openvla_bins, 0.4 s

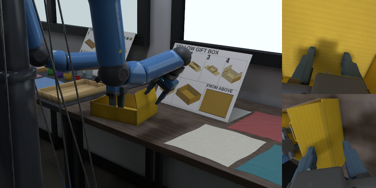R 50 9 1521, -45 67 59, 71 67 -22, 50. L -105 70 1630, 0 96 29, -50 25 -83, 50. Base. Camera 553, 1 -96 -29

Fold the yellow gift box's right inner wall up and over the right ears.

112 133 140 128 128 128 135 128 128 128 128 128 128 136 128 128 128
